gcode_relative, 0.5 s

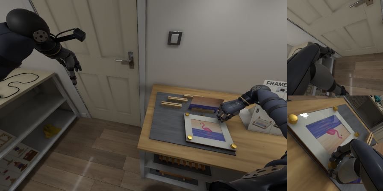R 367 -599 45, 0 0 -100, 17 99 0, 15, tips 15 31 124, 24 60 126, 7 61 125, -10 41 65, -22 39 59. L 610 142 341, 0 0 -100, -100 0 0, 96, tips 15 12 123, 21 -106 124, 4 -106 125, -13 -107 122, -28 -104 102. Base. Camera 131 -24 586, 72 -21 -66, -28 -96 0

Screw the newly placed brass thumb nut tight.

T1 G91 G1 X0.6 Y0.9 Z-0.5 A-0.2 B0.3 C-36.2 S0.0
T1 M100 (thumb) 0.0 2.9 -0.8
T1 M100 (index) 0.3 -2.5 -1.2
T1 M100 (middle) 0.0 -2.2 -1.0
T1 M100 (ring) 0.1 -0.1 -4.1
T1 M100 (little) 0.3 0.7 -2.5
